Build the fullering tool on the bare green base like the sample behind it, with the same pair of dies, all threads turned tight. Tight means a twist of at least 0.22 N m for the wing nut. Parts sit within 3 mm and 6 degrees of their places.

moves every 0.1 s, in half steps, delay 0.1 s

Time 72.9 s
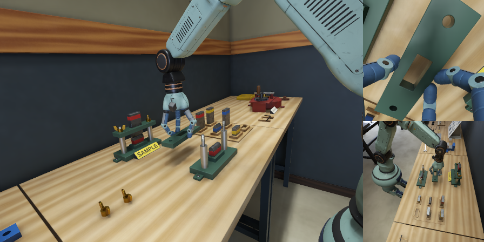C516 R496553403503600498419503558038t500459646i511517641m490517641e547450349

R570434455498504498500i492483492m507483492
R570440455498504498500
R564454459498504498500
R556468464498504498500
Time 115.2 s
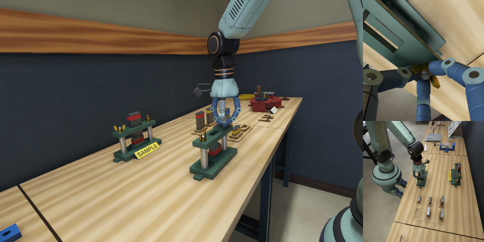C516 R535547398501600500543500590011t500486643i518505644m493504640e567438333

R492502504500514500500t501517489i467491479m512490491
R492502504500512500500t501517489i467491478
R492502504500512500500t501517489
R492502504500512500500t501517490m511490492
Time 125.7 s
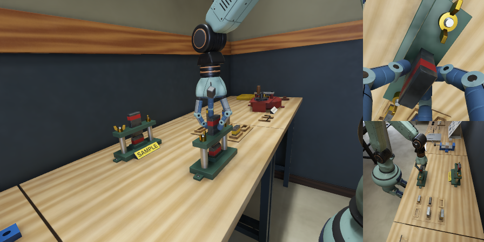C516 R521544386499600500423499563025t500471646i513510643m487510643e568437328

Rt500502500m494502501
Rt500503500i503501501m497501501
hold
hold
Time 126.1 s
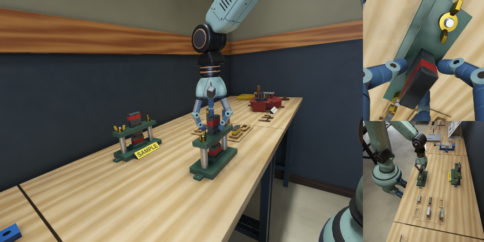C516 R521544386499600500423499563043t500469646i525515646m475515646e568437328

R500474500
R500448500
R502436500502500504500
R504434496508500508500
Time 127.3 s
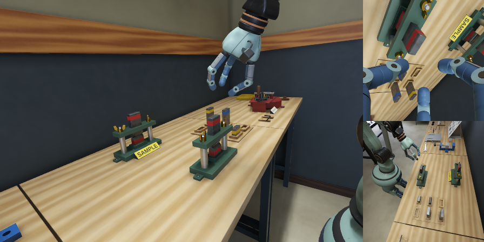C516 R530511376461581543435443549043t500470646i526515646m475515646e606442280

R506482494508500508500
R500494500502500502500
hold
hold
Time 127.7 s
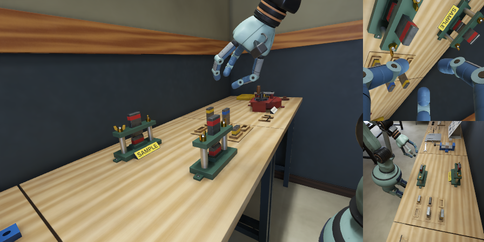C516 R531507375457576548438436546043t500470646i526515646m475515646e608444276

hold
hold
hold
hold
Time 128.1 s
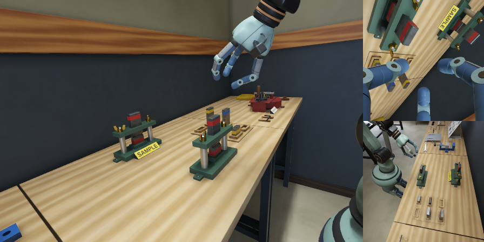C516 R531507375457576548438436546043t500470646i526515646m475515646e608444276

hold
hold
hold
hold
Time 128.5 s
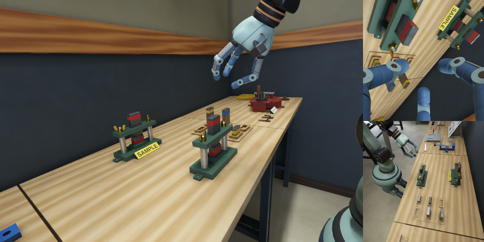C516 R531507375457576548438436546043t500470646i526515646m475515646e608444276

done
